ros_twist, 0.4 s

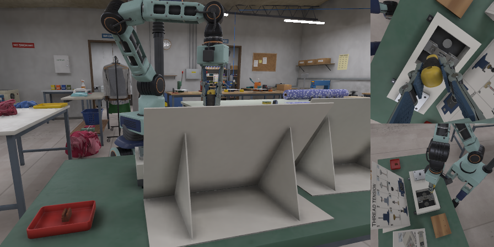R 448 -38 243, 0 0 -100, 95 32 0, 30. Base. Camera 960 -654 318, -71 68 -20, 69 72 0

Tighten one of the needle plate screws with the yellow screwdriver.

twist: {linear: {x: 0.004, y: -0.003, z: 0.000}, angular: {x: -0.02, y: -0.01, z: -2.25}}
gripper: {position: 0.001}
cmd_vel: {linear: {x: 0.000, y: 0.000}, angular: {z: 0.000}}
